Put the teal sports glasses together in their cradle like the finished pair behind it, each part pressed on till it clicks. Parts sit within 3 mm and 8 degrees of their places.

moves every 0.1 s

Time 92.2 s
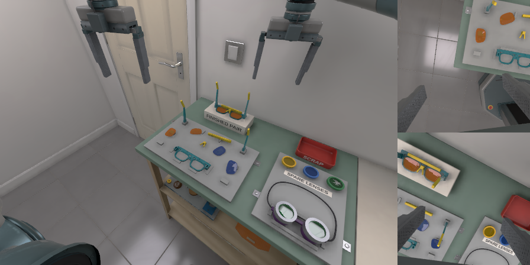C544 R564566383500600500595500469128e596512305 L443558371500600500595500469128e385483309

R501499498 L501499499
B500499495
B499497482
B497495465
B496492450
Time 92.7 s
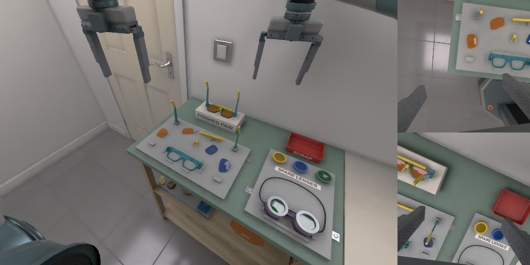C544 R564566383501600500595499469128e597512304 L444558371501600500595499469128e386483309

B495490440
L502498497 B495489435
B494489434
B495491440
B496493451
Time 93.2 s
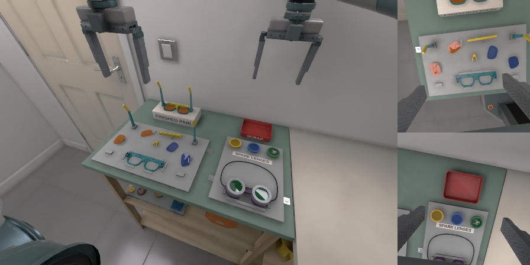C544 R564566383500600500595500469128e595512305 L443558371500600500595500469128e384483309

B497495465
B499497482
hold
hold
hold
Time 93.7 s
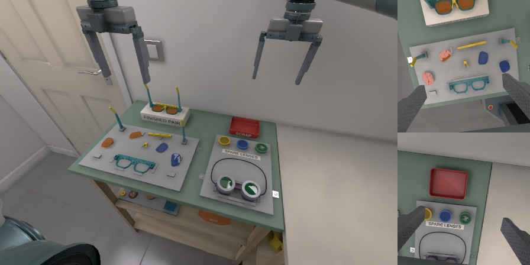C544 R564566383500600500595500470128e596512305 L443558371500600500595500469128e385483309

hold
hold
hold
hold
hold
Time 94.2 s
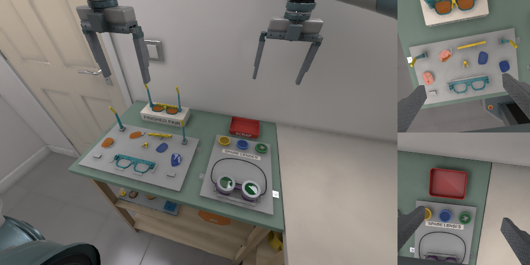C544 R564566383500600500595500469128e596512305 L443558371500600500595500469128e384483309

L497504497
R501499498 L492510494
L485519489
L477528485500499500500
L471536482
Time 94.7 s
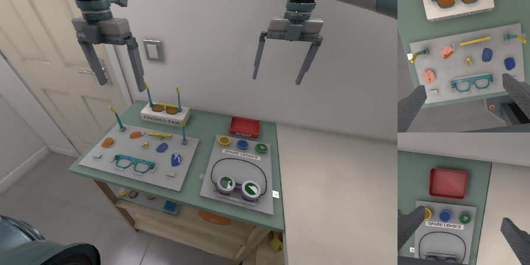C544 R564566383500600500595500469128e596512305 L438565368500600500595500470128e380486308

L467541481
L465544480500499500500
L465544479
L467542480
L470539481
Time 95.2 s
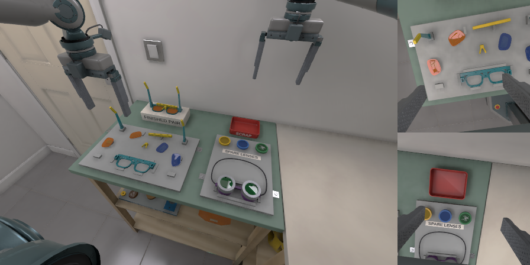C544 R564566383500600500595500469128e596512305 L425581362500600500596500471128e365498303

L476531485500499501500
L483522489
L490512493
hold
hold
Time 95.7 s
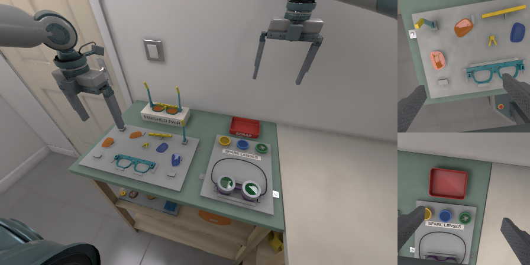C544 R564566383500600500595500469128e596512305 L418591358500600500596500472128e358506300

hold
hold
hold
hold
L501498497
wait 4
L497503502500492500460
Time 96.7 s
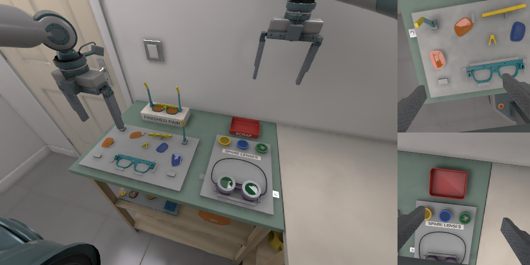C544 R564566383500600500595500469128e596512305 L418591357500600500596500472128e358506299

L494509505500483500460
L490515509500471500460
L488519511501463500469
L487520513501458500500
L487520513501456500500
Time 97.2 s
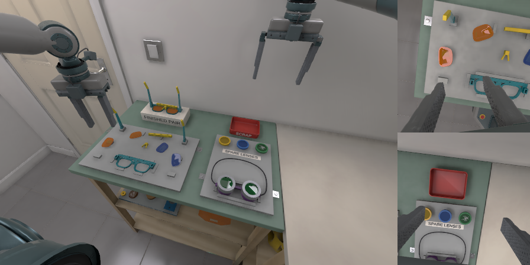C544 R564566383500600500595500469128e596512305 L415596361500600500600500504064e359506301

L487521513500456500500
L487522512500455500500
L488523511500455500500
L489524510501455500500
L491525509501455500500
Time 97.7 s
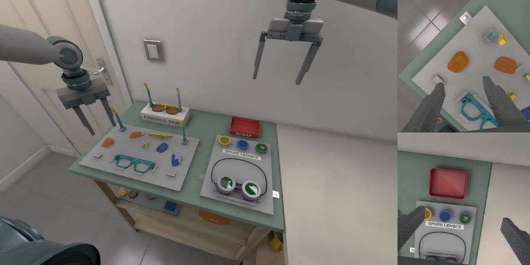C544 R564566383500600500595500469128e596512305 L409606367500600499574500567064e361505304

L492526507501455500500
L495527505501455500500
L496527503500457500500
L498525501500467500500
L499522500500478500500
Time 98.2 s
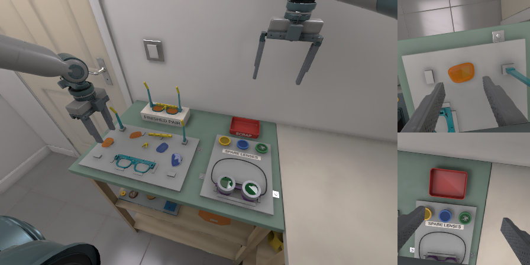C544 R564566383500600500595500469128e596512305 L406617369500600500527500596064e365504310

L500515499501488500500
hold
hold
hold
hold
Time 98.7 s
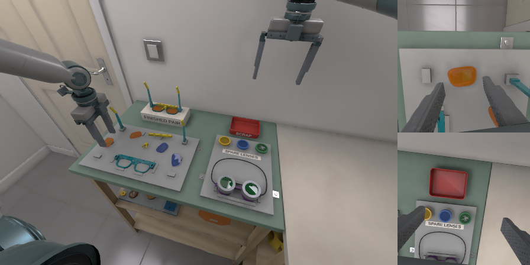C544 R564566383500600500595500469128e596512305 L406622369500600500513500599064e366505311

L501503498
L501508498
L501512498
L501512498
L500510498
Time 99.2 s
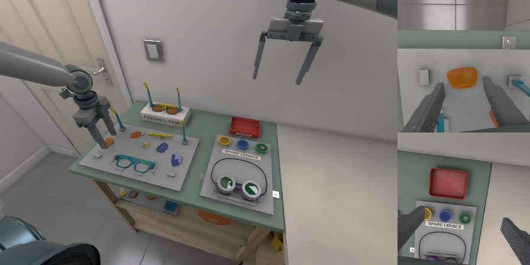C544 R564566383500600500595500469128e596512305 L406625369500600500513500599064e367506313

L500507499
hold
hold
hold
L501499498500500500483
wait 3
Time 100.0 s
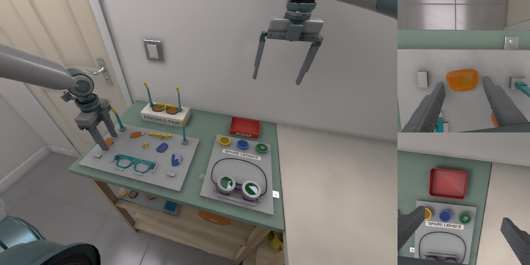C544 R564566383500600500595500469128e596512305 L406627369500600500513500599064e367507314

hold
hold
hold
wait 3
L500493499
L502488498500502500500
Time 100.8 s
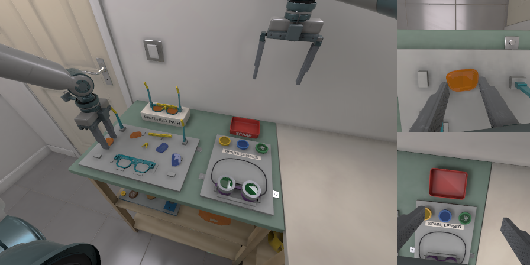C544 R564566383500600500595500469128e596512305 L406627369500600500513500599050e367507313

L509482492500513500500
L518481485500526500500
L528485476500538501500
L535491471500544501500
L539496468500547500500
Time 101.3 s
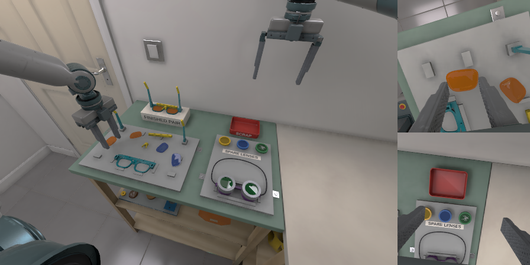C544 R564566383500600500595500469128e596512305 L412622364500600500541500591050e367505311

L540498467499548500500
L540499466499548500500
L541499466500548500500
L541499465500548499500
L541499466500548499500
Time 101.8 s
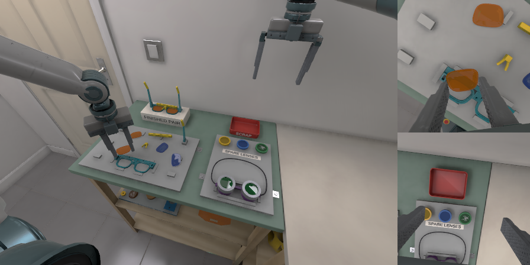C544 R564566383500600500595500469128e596512305 L430621350499600501592500539050e371503315

L541501466499548499500
L539503468499546500500
L531509474499539500500
L521513482500529499500
L511512489500517499500
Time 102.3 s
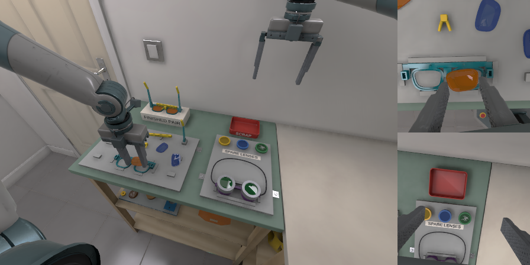C544 R564566383500600500595500469128e595512305 L443624339499600500598501480050e381501323

L505506494500508499500
hold
hold
hold
hold
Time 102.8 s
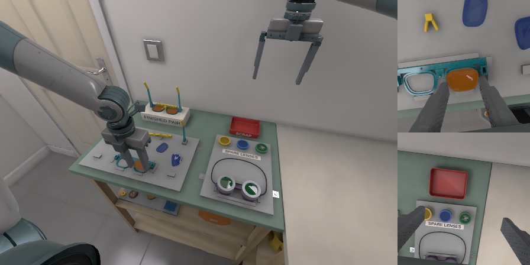C544 R564566383500600500595500469128e596512305 L445626337500600500596500473050e382502325

hold
L499503499
L499506499
L500507499500501500500
L500506499
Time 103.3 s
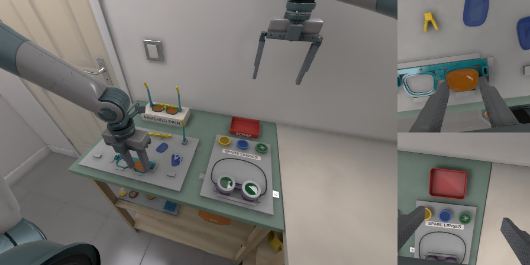C544 R564566383500600500595500469128e596512305 L444627338500600500596500473050e382503326

hold
L500501499500500501510
L501500499500500500507
hold
hold
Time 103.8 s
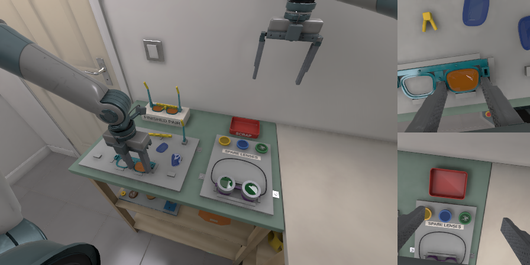C544 R564566383500600500595500469128e596512305 L444628338500600500596500472057e382504326

L500498499
L500496498
L500494498
L501494498
hold
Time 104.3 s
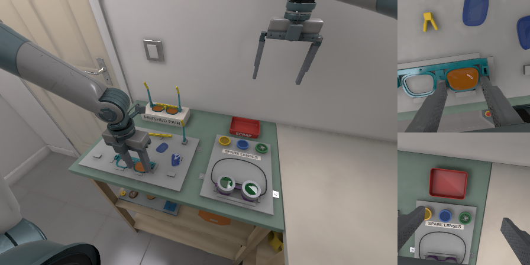C544 R564566383500600500595500469128e596512305 L444627337500600500596500472057e382503325

hold
L500499499
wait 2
L501499499501500501460
L501499499501500501460
L501499499500500500473
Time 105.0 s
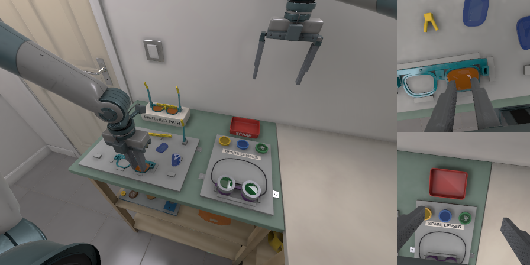C544 R564566383500600500595500469128e596512305 L444627338500600500596500472017e382503326

hold
L501500501
L502501506
L503502508
L502504506
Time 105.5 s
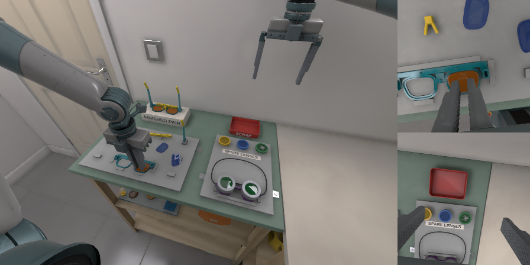C544 R564566383500600500595500469128e596512305 L445627339500600500596500472012e383503326

L501506503
L501508500
L500510499
L500514499
L500515499
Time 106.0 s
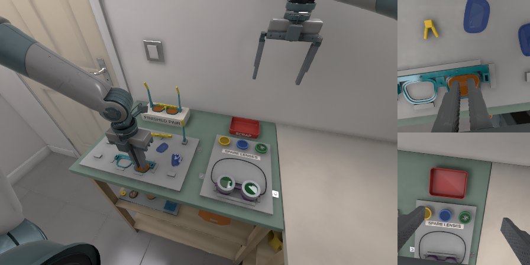C543 R564566383500600500595500469128e596512306 L445629341500600500596500472012e383504328

L500515499
hold
hold
L500506499
L500497499
L500490499
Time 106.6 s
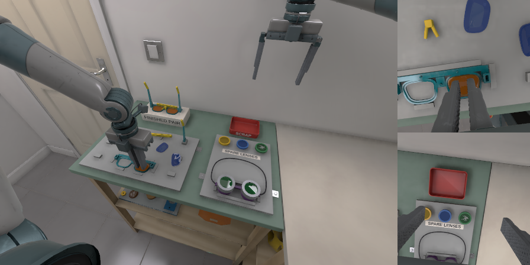C543 R564566384500600500595500469128e595513306 L445629341500600500596500472012e384504328

L500483500500501500500
L497478507501508500500
L494479517502516499537
L489486531503526499500
L485493543503533498500
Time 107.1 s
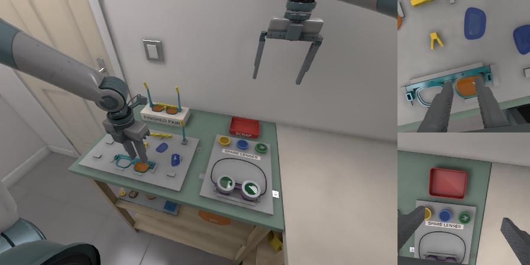C544 R564566383500600500595500469128e596512305 L443622345501600501591500459050e379502323

L482497551503538498500
L482498553503540497500
L482498553503541497500
L482498553503541497500
L482498552503540497500
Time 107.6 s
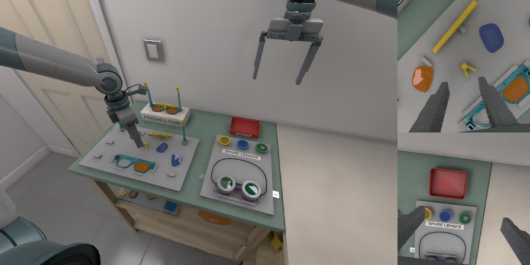C544 R564566383500600500595500469128e596512305 L437621364506600502561498421049e373510322

L483500549503538497500
L486503539502529497500
L490505528502519498500
L494504515
hold
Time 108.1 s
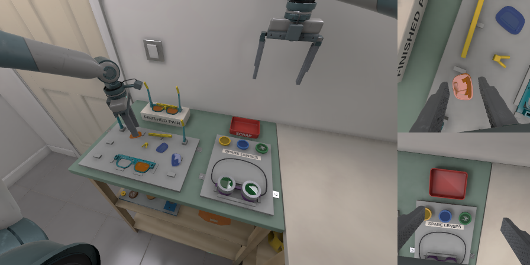C544 R564566383500600500595500469128e596512304 L431623382511599501522498403049e372518325

hold
hold
hold
L500504498
L500508498
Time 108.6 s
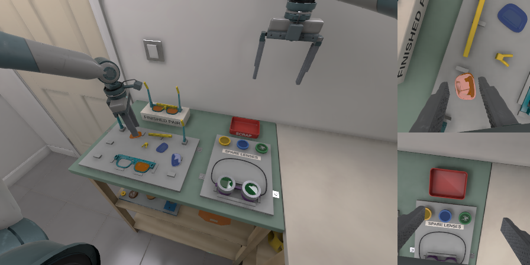C544 R564566383500600500595500469128e596512305 L431624383511599501521499402049e372518325

L500512498500500499500
L501513498
L501511499
L501507499
L501503499
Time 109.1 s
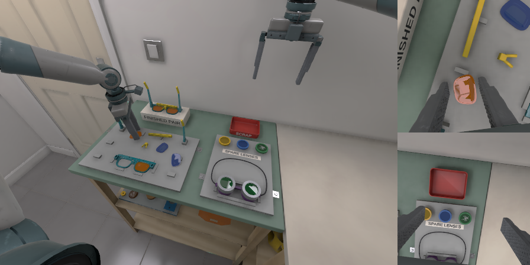C544 R564566383500600500595500469128e596512305 L431628383512599501521499402049e372520326

hold
hold
L501499498500500500483
hold
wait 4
L500494499
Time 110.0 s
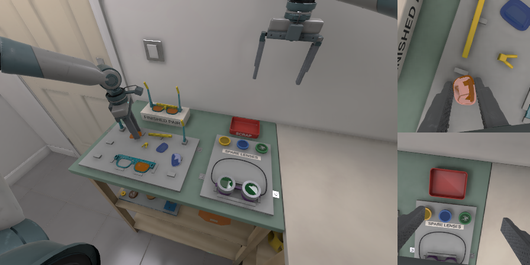C544 R564566383500600500595500469128e596512305 L431629382512599501521499402036e372520326

L500489499500498500500
L500483497500487501500
L500481493500475502500
L499484487500464502500
L498489482499459502500
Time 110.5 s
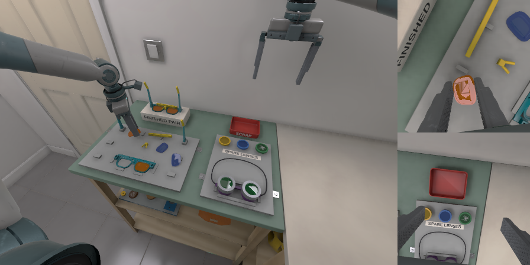C544 R564566383500600500595500469128e596512304 L431624381510599504542499409036e372516324

L497494478499457502500e500486492
L496497477498456502500e500487493
L496498476498455501500e504486495
L496499476498455501500e505484496
L497499476498455501500e507484497
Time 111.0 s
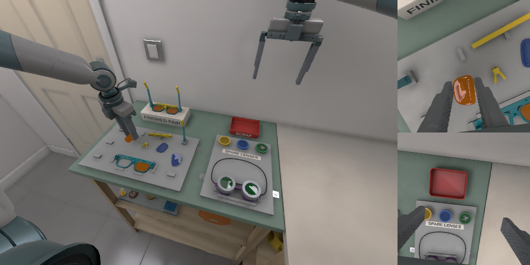C544 R564566383500600500595500469128e596512305 L429622372505600506587499450036e371510320

L498499476498455501500
L497499475498455501500
L497499475498455501500
L497499475498455500500
L498498475498455500500
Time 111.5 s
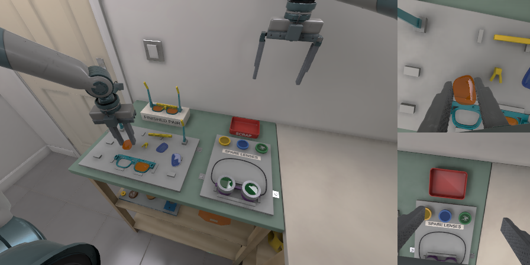C544 R564566383500600500595500469128e596512305 L427623363500600505599500511036e374503318

L497498475498455500500
L498498475498456500500
L498499474498456499500
L498500475498455499500
L498501475498455499500
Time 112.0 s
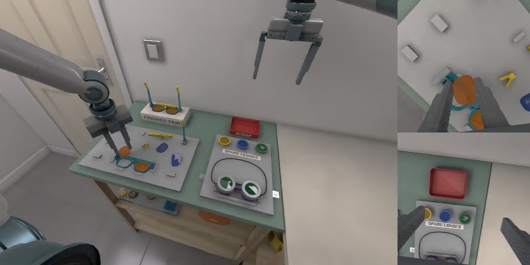C544 R564566383500600500595500469128e596512305 L426623353498600502574500568036e375498315

L498503476499456498500
L499506480499461499500
L499509484499469499500
L500507491499480499500
hold
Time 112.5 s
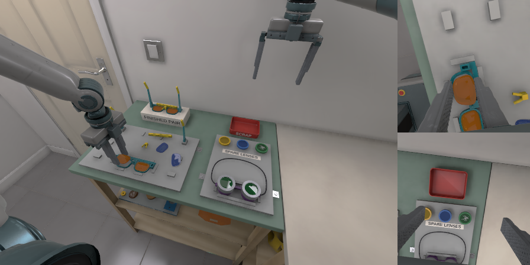C544 R564566383500600500595500469128e596512305 L425625347499600500534500594036e376496315

L500501497500496500500
hold
hold
hold
L501499499
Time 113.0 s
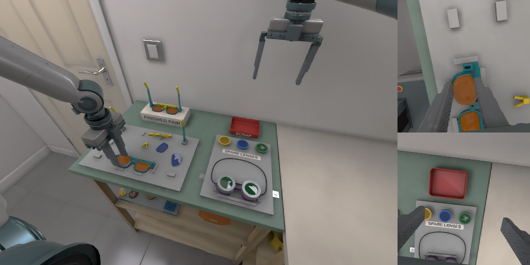C544 R564566383500600500595500469128e596512305 L425626346500600500528500596036e376496315

L501501499
L501504499
L501506499
L501506499501500500500
L501504499
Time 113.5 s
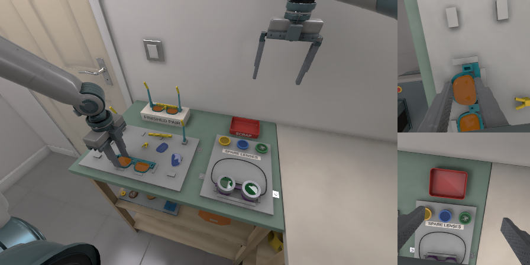C544 R564566383500600500595500469128e596512305 L425628346500600500528500596036e377497316

hold
L500500498500499500510
L500500498500500500507
hold
hold
hold
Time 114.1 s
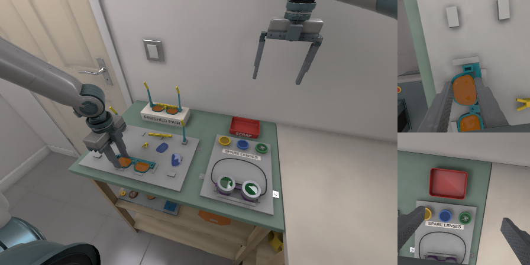C544 R564566383500600500595500469128e596512305 L425629346500600500528500596036e377497316

hold
hold
hold
L501497499
L501494499
L501493499
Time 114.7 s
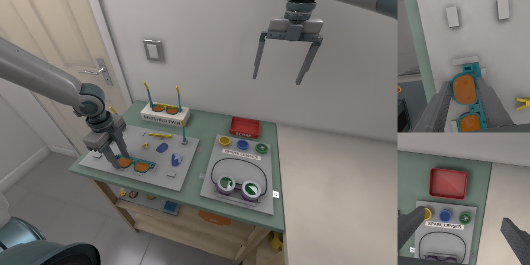C544 R564566383500600500595500469128e596512305 L425628346500600500528500596043e377497316

hold
hold
hold
hold
L500499499500500500470
hold
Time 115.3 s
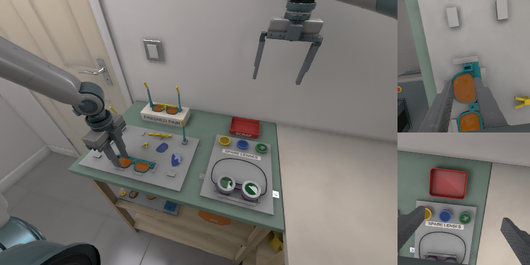C544 R564566383500600500595500469128e596512305 L425627346500600500528500596019e376497316

hold
hold
L503499498
L506501497
L508503497
L506504497
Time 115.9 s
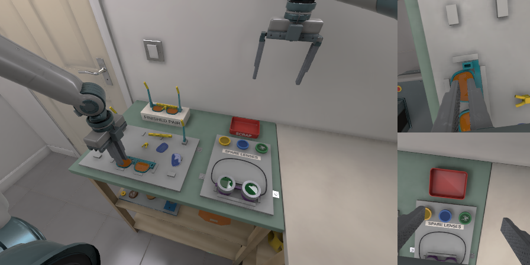C544 R564566383500600500595500469128e596512305 L426627346500600500528500596013e378497317

L503506498
L501508499
L500511499
L500514499
L500516499
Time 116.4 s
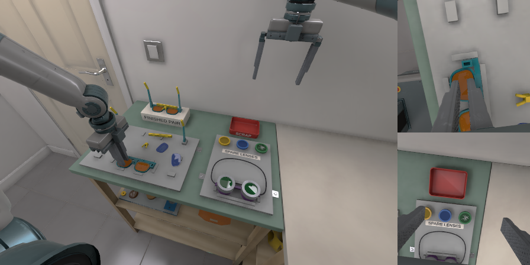C543 R564566383500600500595500469128e596512306 L427629346500600501528500596013e378497319

hold
hold
hold
L500506498
L500498498
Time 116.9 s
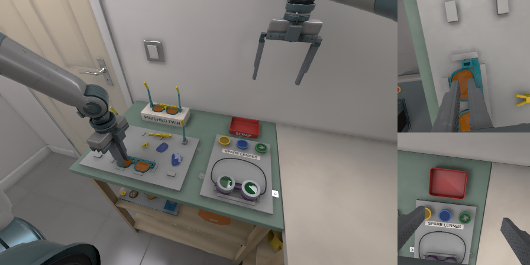C543 R564566384500600500595500469128e595513306 L427629347499600500528500596013e379497319

L500490498
L501483499500501500500
L504478503501511500500
L508479508501524500511
L512486515500535500500
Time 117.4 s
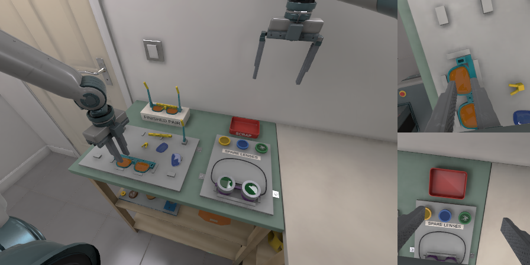C544 R564566383500600500595500469128e596512305 L429622347500600501542500591024e377495315

L515493521500541500500
L516497523499544500500
L517498524500546500500
L517498523500546500500
L517498523500546500500
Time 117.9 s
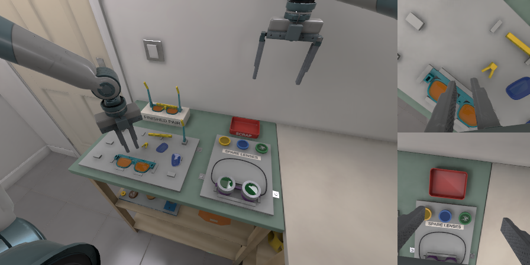C544 R564566383500600500595500469128e596512305 L434622356500600500584500554024e380499320

L517498523500546500500
L517499524500546500500
L517500524501546499500
L517501524501544499500
L515503521501535499500
